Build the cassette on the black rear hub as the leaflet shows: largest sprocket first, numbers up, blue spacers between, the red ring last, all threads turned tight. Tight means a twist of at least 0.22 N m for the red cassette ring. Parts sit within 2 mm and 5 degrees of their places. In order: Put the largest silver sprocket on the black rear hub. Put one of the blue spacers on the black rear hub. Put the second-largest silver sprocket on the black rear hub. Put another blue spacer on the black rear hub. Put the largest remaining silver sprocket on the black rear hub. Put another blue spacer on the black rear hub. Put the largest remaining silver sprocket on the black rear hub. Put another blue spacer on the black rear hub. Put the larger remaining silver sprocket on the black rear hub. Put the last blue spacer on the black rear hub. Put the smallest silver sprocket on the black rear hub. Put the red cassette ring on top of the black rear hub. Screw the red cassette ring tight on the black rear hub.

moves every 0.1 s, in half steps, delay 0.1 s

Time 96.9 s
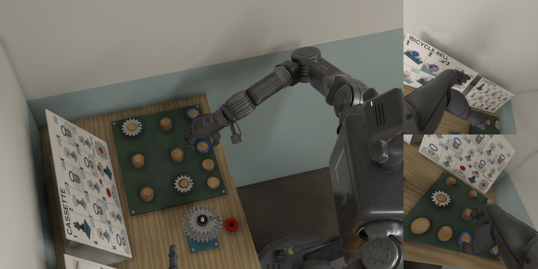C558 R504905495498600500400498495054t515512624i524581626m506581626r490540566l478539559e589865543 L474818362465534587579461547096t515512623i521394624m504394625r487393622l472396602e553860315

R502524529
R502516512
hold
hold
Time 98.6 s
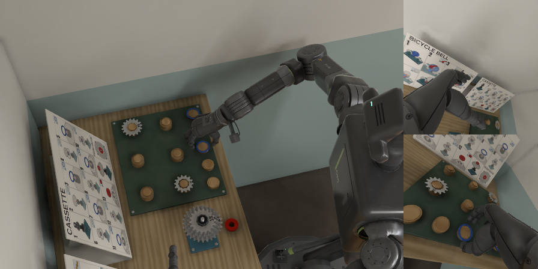C558 R504915499499600500400498495054t515512624i524581626m506581626r490540566l478539559e593867543 L474818362465534587579461547096t515512623i521394624m504394625r487393622l472396602e553860315

hold
hold
R501502496
Rt500503500i500497500m500497500
Rt500505500i500495500m500495500
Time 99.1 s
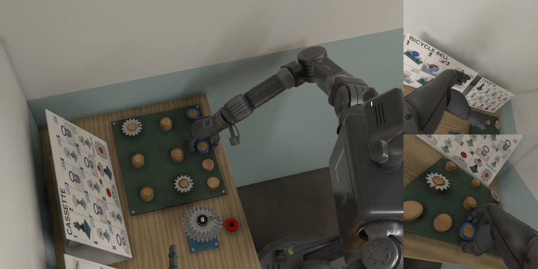C558 R504918499498600500400498495053t515513624i524580626m506580626r490540566l478539559e593867543 L474818362465534587579461547096t515512623i521394624m504394625r487393622l472396602e553860315

Rt500505500i500495500m500494500
Rt500504500i500494500m500495500
Rt500504500
Rt500501500i500498500
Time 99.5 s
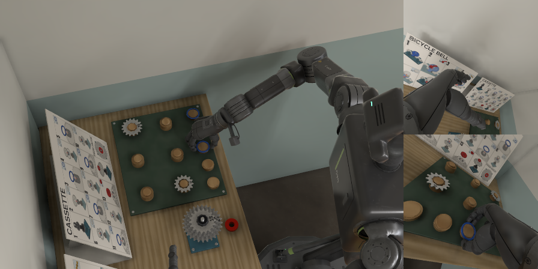C558 R504918499498600500400498495041t515518624i524574626m506574626r490540566l478539559e593867543 L474818362465534587579461547096t515512623i521394624m504394625r487393622l472396602e553860315

Rt500502499m500498499r500500498l501500499
Rt500503499i500498499m500497499l501500498
Rr500500498
Rr500501498l500501498
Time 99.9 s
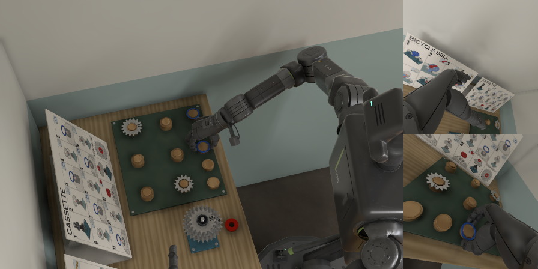C558 R504918499498600500400498495040t515518624i524573625m506573625r490540564l479539558e593867543 L474818362465534587579461547096t515512623i521394624m504394625r487393622l472396602e553860315

Rt500503500
hold
R503496496
R503490496
